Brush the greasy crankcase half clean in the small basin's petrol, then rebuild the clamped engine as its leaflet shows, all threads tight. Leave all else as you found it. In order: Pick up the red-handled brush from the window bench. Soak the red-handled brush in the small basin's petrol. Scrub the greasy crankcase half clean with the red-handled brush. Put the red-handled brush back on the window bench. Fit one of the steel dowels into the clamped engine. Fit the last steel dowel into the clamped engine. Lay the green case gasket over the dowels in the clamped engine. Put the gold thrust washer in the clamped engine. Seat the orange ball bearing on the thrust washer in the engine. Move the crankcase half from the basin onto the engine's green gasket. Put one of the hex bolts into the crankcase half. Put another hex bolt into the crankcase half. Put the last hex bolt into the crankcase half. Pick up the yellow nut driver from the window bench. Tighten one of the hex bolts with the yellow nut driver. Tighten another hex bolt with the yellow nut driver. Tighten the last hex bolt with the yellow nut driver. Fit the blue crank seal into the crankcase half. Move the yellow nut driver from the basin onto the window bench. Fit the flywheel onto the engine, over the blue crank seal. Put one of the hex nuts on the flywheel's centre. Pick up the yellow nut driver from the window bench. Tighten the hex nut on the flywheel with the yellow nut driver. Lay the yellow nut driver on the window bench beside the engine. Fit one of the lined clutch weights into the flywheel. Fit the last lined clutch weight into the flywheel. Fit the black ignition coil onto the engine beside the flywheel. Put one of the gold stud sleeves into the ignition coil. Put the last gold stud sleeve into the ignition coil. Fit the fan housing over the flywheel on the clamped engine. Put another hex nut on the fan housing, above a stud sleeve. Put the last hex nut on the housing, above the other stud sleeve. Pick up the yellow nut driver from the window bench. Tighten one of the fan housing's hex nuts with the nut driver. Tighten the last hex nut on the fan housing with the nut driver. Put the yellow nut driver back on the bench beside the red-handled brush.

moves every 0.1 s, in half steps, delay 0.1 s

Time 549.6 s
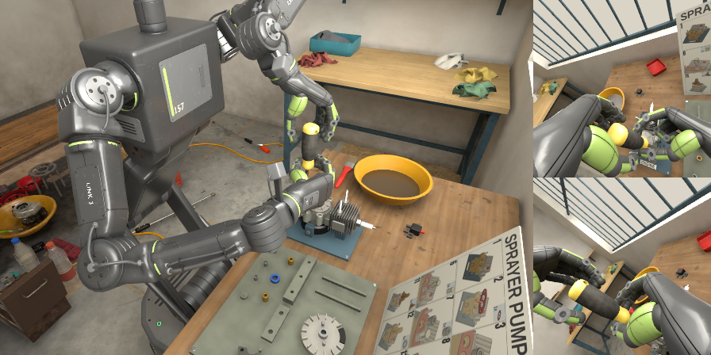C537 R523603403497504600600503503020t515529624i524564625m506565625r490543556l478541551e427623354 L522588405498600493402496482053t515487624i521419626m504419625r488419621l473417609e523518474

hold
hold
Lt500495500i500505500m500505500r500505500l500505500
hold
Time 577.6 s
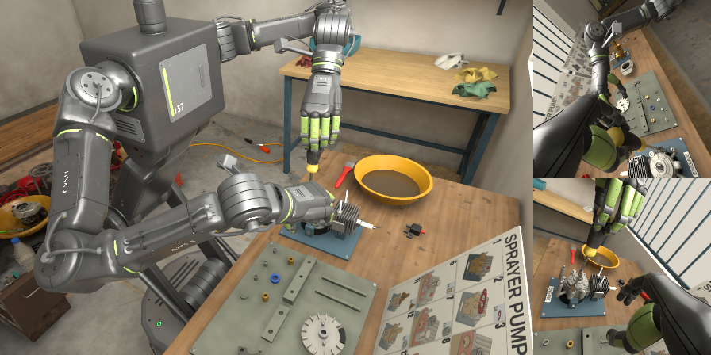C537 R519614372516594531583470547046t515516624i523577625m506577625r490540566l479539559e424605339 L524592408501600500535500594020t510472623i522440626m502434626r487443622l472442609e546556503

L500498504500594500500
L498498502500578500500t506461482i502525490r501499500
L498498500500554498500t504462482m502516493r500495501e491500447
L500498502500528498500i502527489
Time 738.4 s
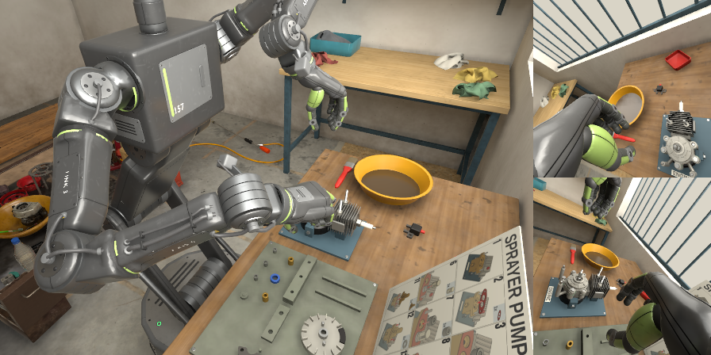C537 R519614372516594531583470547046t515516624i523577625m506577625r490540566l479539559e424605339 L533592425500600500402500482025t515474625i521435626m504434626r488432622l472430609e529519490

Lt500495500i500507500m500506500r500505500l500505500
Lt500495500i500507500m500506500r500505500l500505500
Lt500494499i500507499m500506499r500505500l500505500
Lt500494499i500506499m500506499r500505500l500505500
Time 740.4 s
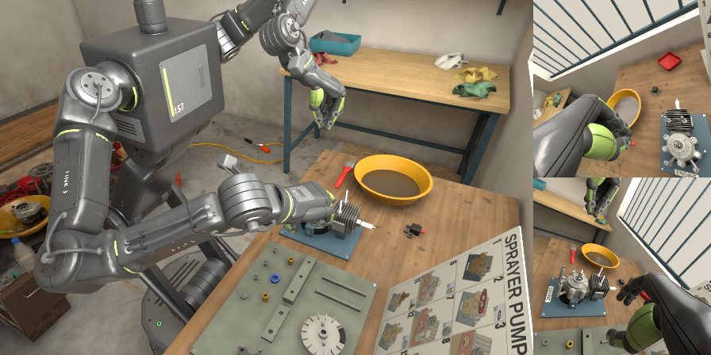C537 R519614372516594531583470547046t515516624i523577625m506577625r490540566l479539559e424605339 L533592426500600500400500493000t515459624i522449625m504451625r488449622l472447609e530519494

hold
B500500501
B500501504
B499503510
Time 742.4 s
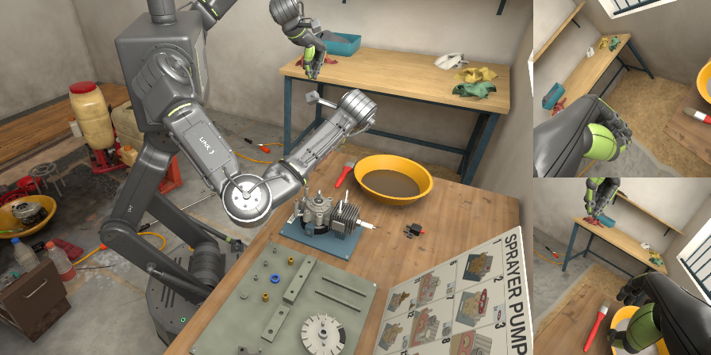C537 R553614458496594535542470586046t515516624i523577625m506577625r490540566l479539559e492605377 L534592510500600500422500438000t515459624i521449626m504451625r488449622l472447609e493519564

B493520583
B493520583
B493520583
B493519583
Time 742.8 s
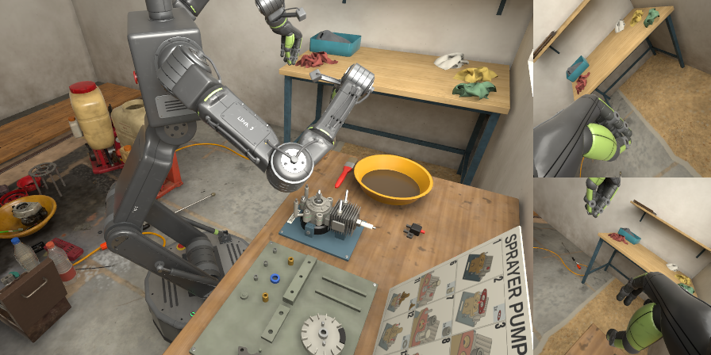C537 R551614498487594532519470594046t515516624i523577625m506577625r490540566l479539559e513605404 L519592544500600500440500420000t515459624i521449626m504451625r488449622l472447609e466519586

B493519582
B494519580
B494518577
B494518575
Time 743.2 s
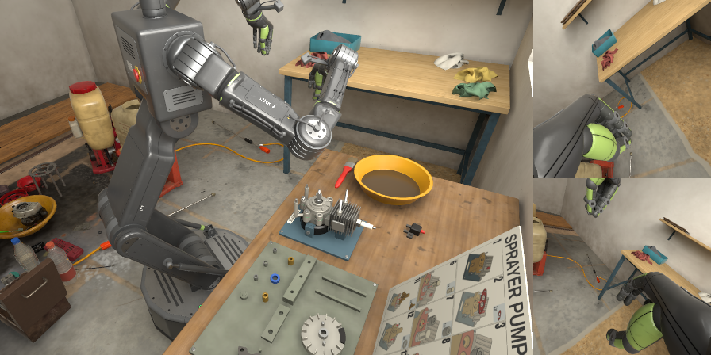C537 R539614536480594528494470595046t515516624i523577625m506577625r490540566l479539559e525605436 L496592572500600500462500407000t515459624i521449626m504451625r488449622l472447609e435519600

B494517573
B494516569
B494516565
B495515561
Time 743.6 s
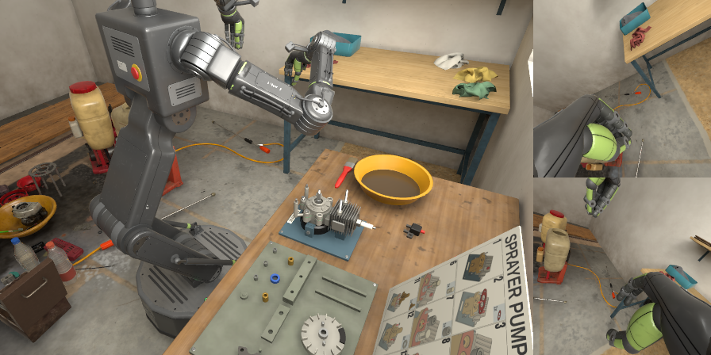C537 R520614566474594523473470592046t515516624i523577625m506577625r490540566l479539559e530605465 L471592592500600500484500401000t515459624i521449626m504451625r488449622l472447609e404519605

B496513556
B496512551
B497511546
B497510540
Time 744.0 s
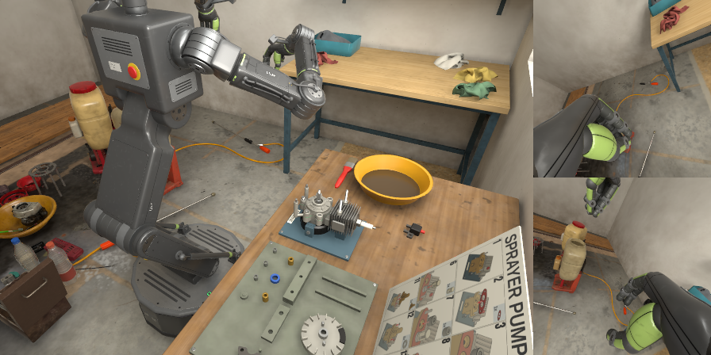C537 R501614587470594518457470585046t515516624i523577625m506577625r490540566l479539559e528605489 L448592603500600500502500400000t515459624i521449626m504451625r488449622l472447609e380519604

B497508535
B498507529
B499505522
B499504515
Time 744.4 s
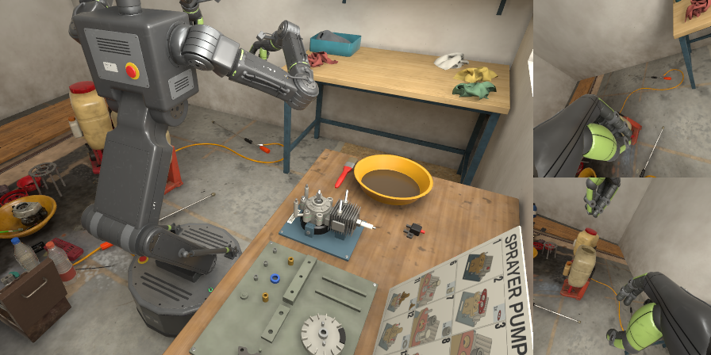C537 R487614597468594514448470580046t515516624i523577625m506577625r490540566l479539559e525605503 L433592608500600500513500401000t515459624i521449626m504451625r488449622l472447609e366519601

B499502510
hold
hold
Lt500498499
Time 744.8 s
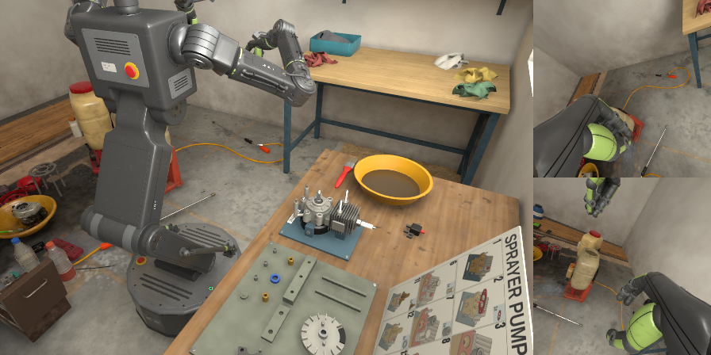C537 R483614600468594513446470578046t515516624i523577625m506577625r490540566l479539559e524605508 L428592609500600500516500401000t515459624i521449626m504451625r488449622l472447609e361519600

hold
hold
hold
R498500500
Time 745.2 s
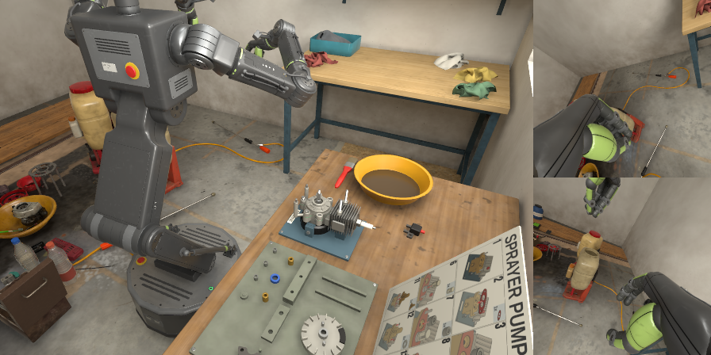C537 R483614600468594513446470578046t515516624i523577625m506577625r490540566l479539559e524605507 L429592609500600500516500401000t514459623i521449625m504451625r488449622l472447609e361519600

R500506502500504500500 Lt501497499
R505516509502510502500e490518497
R511528515504516504500e483530492 Lt501497500
R516540520504522504500e479538486
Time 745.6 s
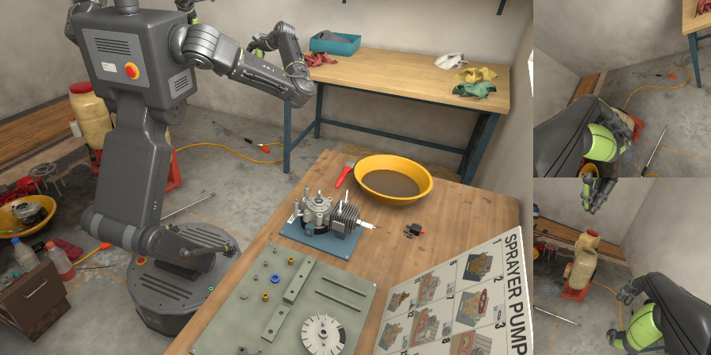C537 R484616601468593515449469580046t515516624i523577625m506577625r490540566l479539559e523607507 L429592609500600500516500401000t515459623i521449625m504451625r488449622l472447609e361519600

R524554521504528504500e474544479
R532566517505534507500e467552472
R539578510506538505500e459556464 Lt501497499
R546588499504542502500e454556457
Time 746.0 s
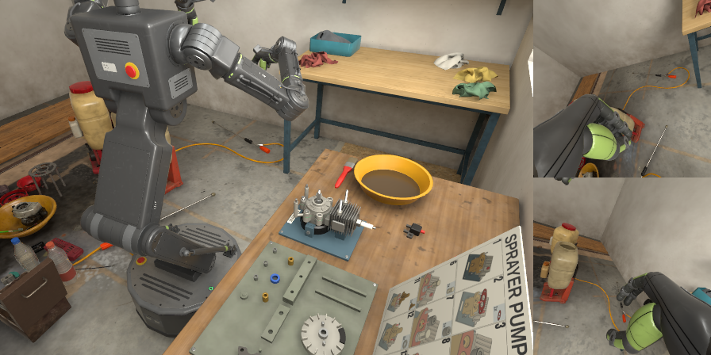C537 R490628606467591525468465588046t515516624i523577625m506577625r490540566l479539559e518616502 L429592609500600500516500401000t515459624i521449626m504451625r488449622l472447609e361519600

R554596487502544502500e451554451
R557602474500544500500e447552446
R559606458498544496500e444546442
R558602446497542494500e444538438
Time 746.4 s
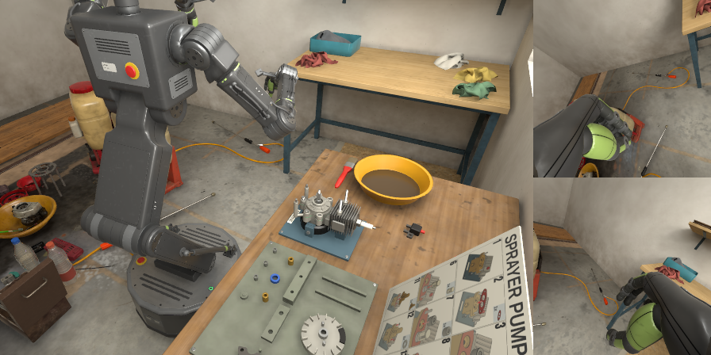C537 R503650604475590535499464593046t515516624i523577625m506577625r490540566l479539559e507628491 L429592609500600500516500401000t515459624i521449626m504451625r488449622l472447609e361520600

R555598433495538493500e446530440
R548590426495534491500e448522442
R540576426495528489500e453516447
R531562433493522491500
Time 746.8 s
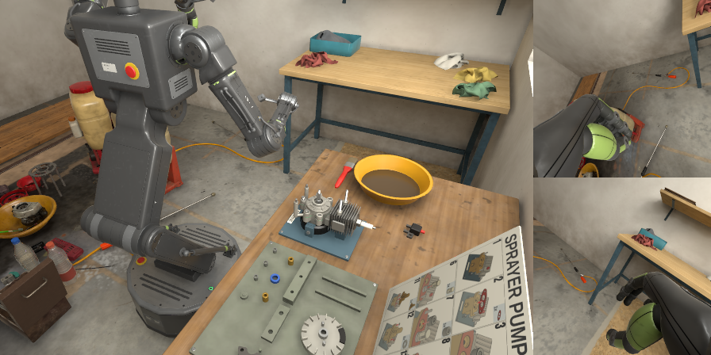C537 R516672590489592537525466591046t515516624i523577625m506577625r490540566l479539559e495635478 L429592609500600500516500401000t515459624i521449626m504451625r488449622l472447609e361519600

R524546444493518493500
R516530459497512494500
R506514479498506496500 Li500502499
R499504494
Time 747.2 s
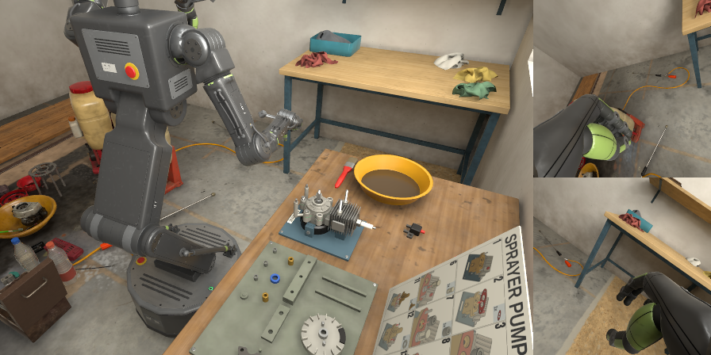C537 R523683577499594534536468588046t515516624i523577625m506577625r490540566l479539559e488636469 L429592609500600500516500401000t515459624i521449626m504451625r488449622l472447609e361520600

R498498500
Lt500498499
hold
hold
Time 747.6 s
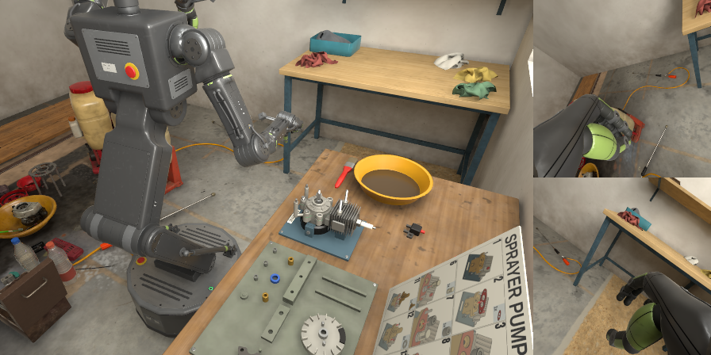C537 R523684577500594534536469588046t515516624i523577625m506577625r490540566l479539559e487637469 L429592609500600500516500401000t515458624i522449625m504451625r488449622l472447609e361520600

hold
Li499503499
R500496500 Lt501497499
hold
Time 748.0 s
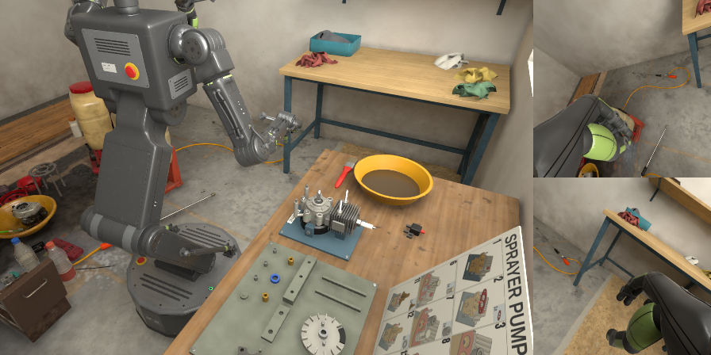C537 R523684577500594534536469588046t515516624i523577625m506577625r490540566l479539559e487637469 L429592609500600500516500401000t515459624i522449625m504451625r488449622l472447609e361520600

hold
R498498498
R500502496
R509518487498504498500
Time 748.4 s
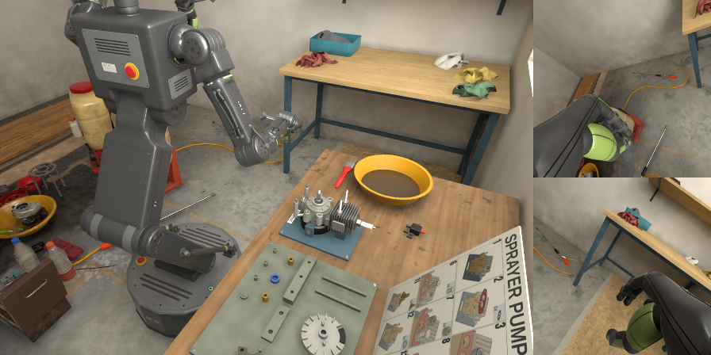C537 R523684577500594534536469588046t515516624i523577625m506577625r490540566l479539559e488636469 L429592609500600500516500401000t515459624i521449625m504451625r488449622l472447609e361520600

R521544468495510493500
R532570445493516491500e479504488
R538594420489520489500e476502481
R537612393485520486500e468504479
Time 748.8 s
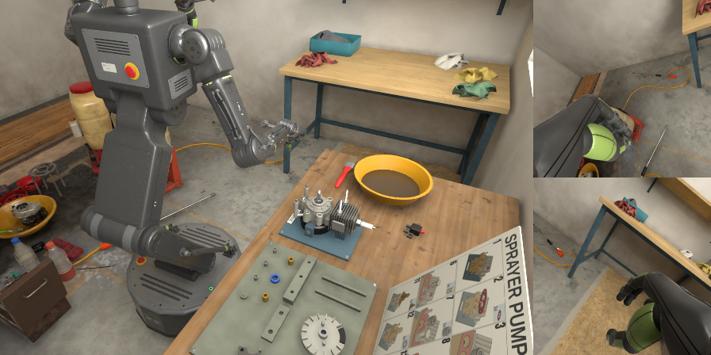C537 R528694570505595530541470586046t515516624i523577625m506577625r490540566l479539559e485637467 L429592609500600500516500401000t515459624i521449625m504451625r488449622l472447609e361520600

R526624368482520484500e460506476
R510626346478516482500e454504475
R489622330476510483500e451502473
R470612320475506485500e453502473
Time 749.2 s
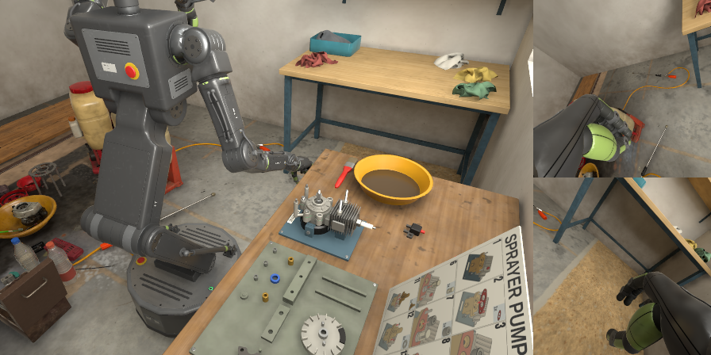C537 R535721541520597515551477583046t515516624i523577625m506577625r490540566l479539559e478637462 L429592609500600500516500401000t515459624i521449625m504451625r488449622l472447609e361520600

R452598320475502489500e452500475
R437578335477498494500e456498477
R431560354480496498500e462496480
R436542381484494498500
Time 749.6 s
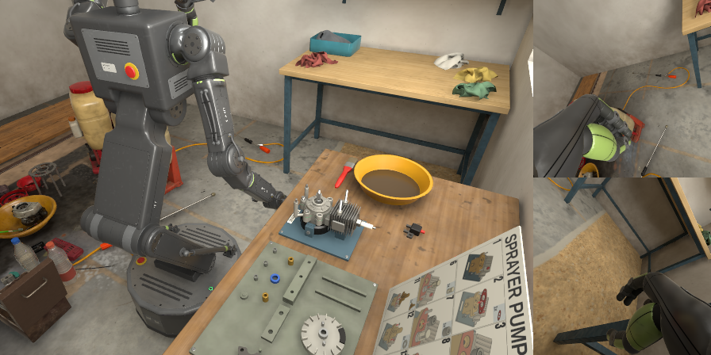C537 R525743501527596497551489586046t515516624i523577625m506577625r490540566l479539559e468637456 L429592609500600500516500401000t515459624i521449625m504451625r488449622l472447609e361520600

R447526412490494501500
R465514446494498501500
R486506476496500502500
hold
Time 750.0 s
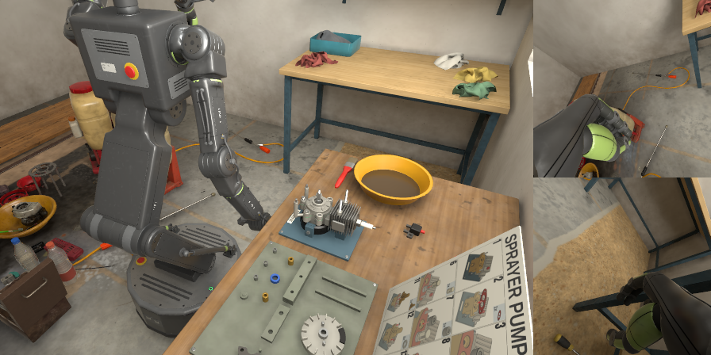C537 R514750481527596490548496588046t515516624i523577625m506577625r490540566l479539559e464636453 L428592609500600500516500401000t515459624i521449625m504451625r488449622l472447609e362520600

R500498500
hold
hold
hold
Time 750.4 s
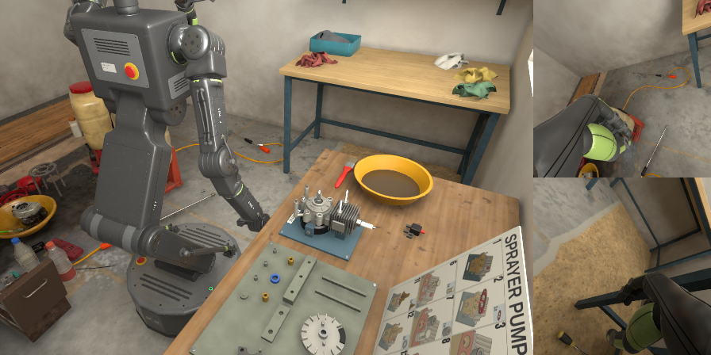C537 R513751480527596489548497588046t515516624i523577625m506577625r490540566l479539559e464636453 L428592609500600500516500401000t515459624i521449625m504451625r488449622l472447609e362520600

Lt501498499
R500498502
hold
hold
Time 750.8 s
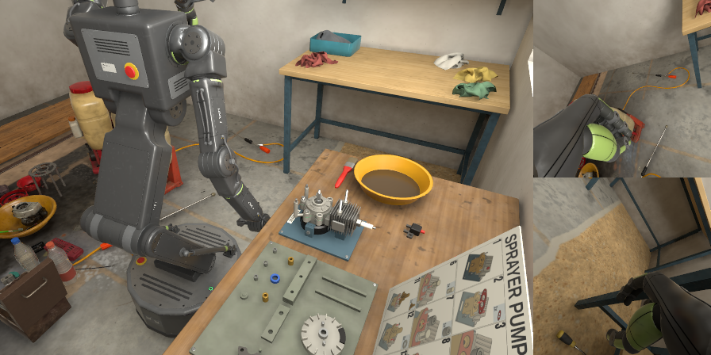C537 R513751480527596489548497588046t515516624i523577625m506577625r490540566l479539559e464636453 L428592609500600500516500401000t515459623i521449625m504451625r488449622l472447609e362520600

hold
R500500500
R500504500 L498504500
R500508500e496512502 L498510500e500512500
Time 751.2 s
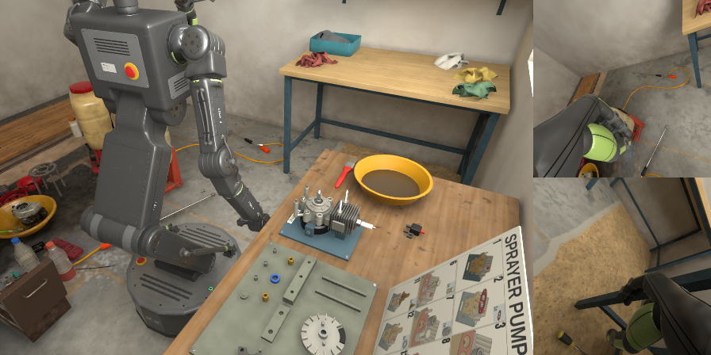C537 R513751480527596489548497588046t515516624i523577625m506577625r490540566l479539559e464636453 L428592609500600500516500401000t515459623i521449625m504451625r488449622l472447609e362520600

R500514502e494520497 L498516502e498520500
R498522500e496526496 L498522500e498526498
R498528500e500530498 L498528500e500530498
R500534500e500536500 L498534500e500536500
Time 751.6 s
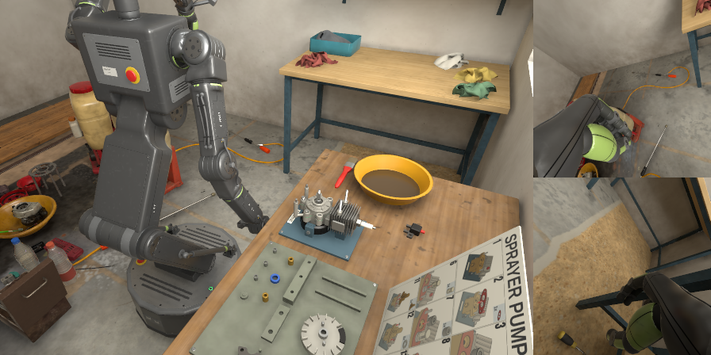C537 R513755480527596489548497588046t515516624i523577625m506577625r490540566l479539559e463640454 L428596609500600500516500401000t515459623i521449625m504451625r488449622l472447609e362523600

R502540500e502542504 L498540502e500540500
R500546500e503546508 L498546502e502544502
R498548500e505546511 L498550500e504546502
R498544502e503544506 L498546500e502544502
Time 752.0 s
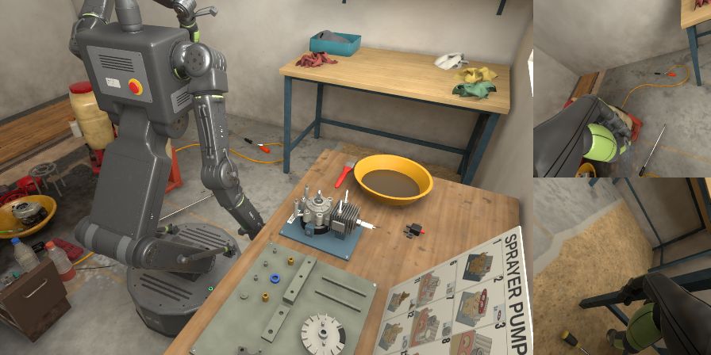C537 R513764480527596489548497588046t515516624i523577625m506577625r490540566l479539559e464649455 L428605609500600500516500401000t515459623i521449625m504451625r488449622l472447609e362532601

R500538500e500540500 L500540502e500540500
R500536500e500538498 L498536502e500538500
R500538500e500538500 L498538502t501497500i500503499e500538500
R500538500e500540500 L498540502e500540500
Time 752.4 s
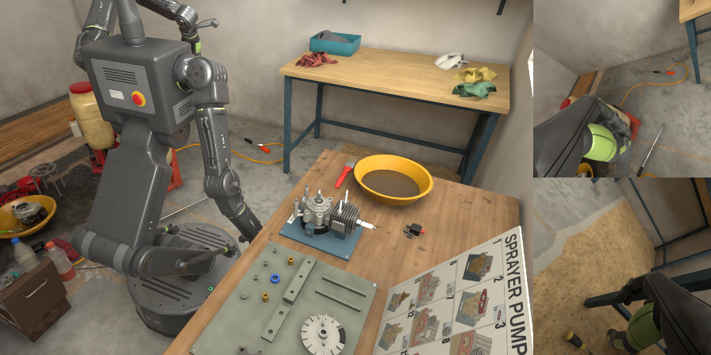C537 R513774480527596489548497588046t515516624i523577625m506577625r490540566l479539559e464659456 L428615609500600500516500401000t515459623i521449625m504451625r488449622l472447609e362542601

R500540502e500542500 L500540502e500542500
R498540500e500542500 L498540500e500542500
R500538500e498540498 L498538500t501497499e500540500
R500538500e500540500 L498540502e500540500
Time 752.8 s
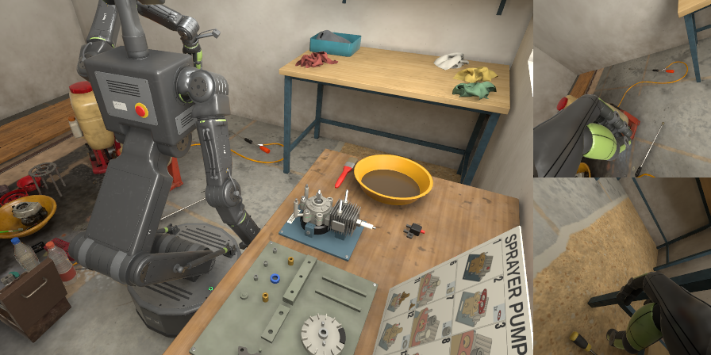C537 R513783480527596489548497588046t515516624i523577625m506577625r490540566l479539559e464668456 L428624609500600500516500401000t515459624i521449625m504451625r488449622l472447609e362551601

R500538502e500540500 L500540502e500540500
R500536500e498538498 L500538502e500540500
R500536500e498538496 L500536502e500540500
R498540500e500540500 L498540502e500540500
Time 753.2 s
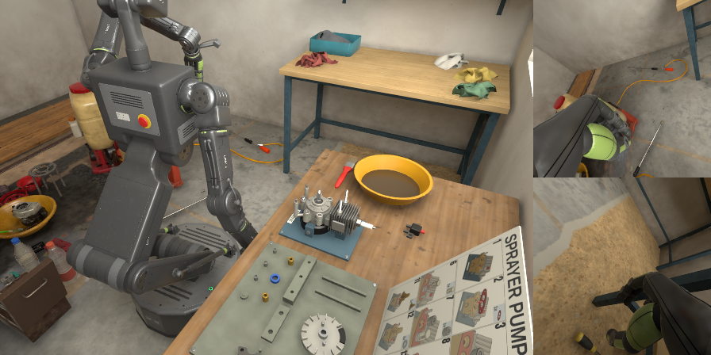C537 R513792480527596489548497588046t515516624i523577625m506577625r490540566l479539559e464677456 L428633609500600500516500401000t515459624i521449625m504451625r488449622l472447609e362560601

R500540500e500540500 L498542502e500540500
R500540502e502542502 L500542502e500542500
R500538502e500540502 L500540502e500540500
R500536500e500540500 L498538502e500538500
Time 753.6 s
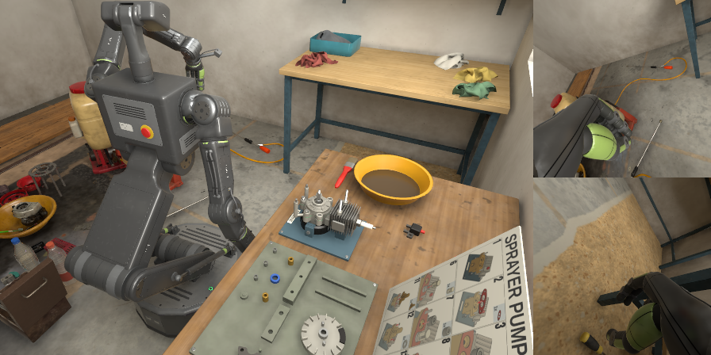C537 R513801480527596489548497588046t515516624i523577625m506577625r490540566l479539559e464686456 L428642609500600500516500401000t515459624i521449625m504451625r488449622l472447609e362569601

R500536500e500538500 L498538502e500538500
R500536500e500538500 L500538502e500538500
R500536500e500538498 L500536502e500538500
R500536500e498538496 L500536502e498538500
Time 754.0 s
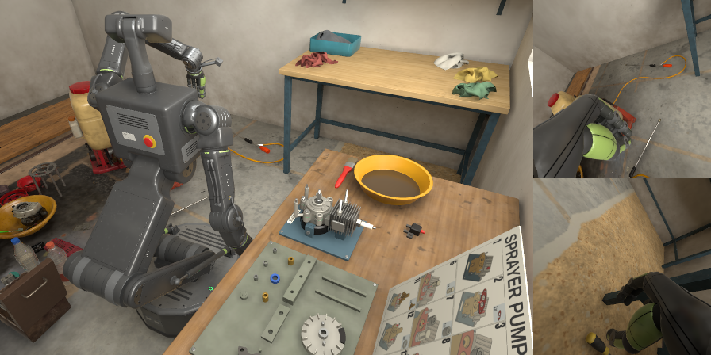C537 R513810480527596489548497588046t515516624i523577625m506577625r490540566l479539559e464694456 L428651609500600500516500401000t515459624i521449625m504451625r488449622l472447609e362577601

R500538500e498540498 L498540502e500540500
R498540502e500542502 L498542502t500498499e500542500
R500540502e502542502 L500542502e500542500
R500538500e500540500 L500540502e500540500
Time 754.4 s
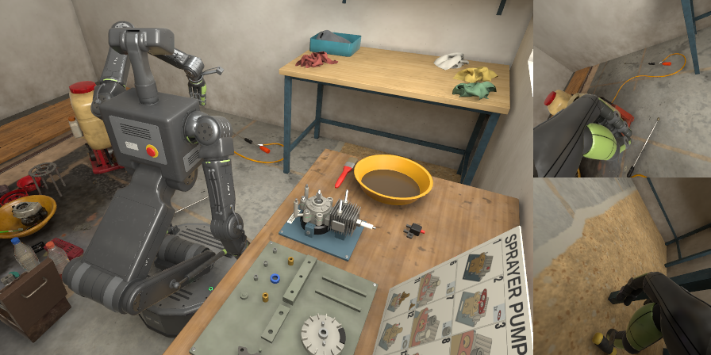C537 R513819480527596489548497588046t515516624i523577625m506577625r490540566l479539559e464703456 L428660609500600500516500401000t515459624i521449625m504451625r488449622l472447609e362586601

R500538500e500540500 L500540502i500502499e500540500
R500538500e498540498 L500538502e500540500
R500538502e498540498 L500540502e500540500
R498538500e500540498 L500540502e500540500
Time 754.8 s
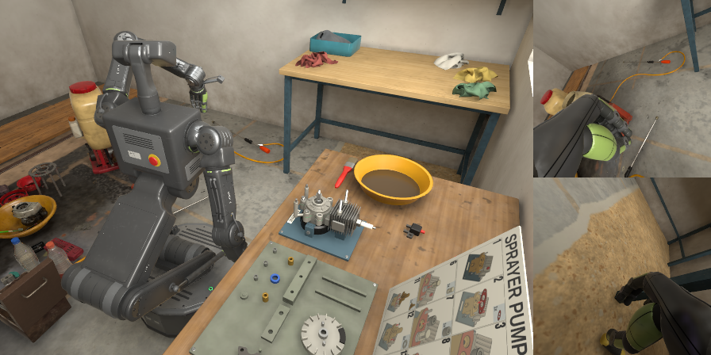C537 R513828480527596489548497588046t515516624i523577625m506577625r490540566l479539559e464712456 L428669609500600500516500401000t514459624i522449625m504451625r488449622l472447609e362595601

R500540500e502540502 L498540502t501497500i499503500e500540500
R500540500e500542502 L498540502e500540500
R500538502e498540500 L500540502t501497499e500540500
R500538500e500540498 L500540502t501497499e500540500
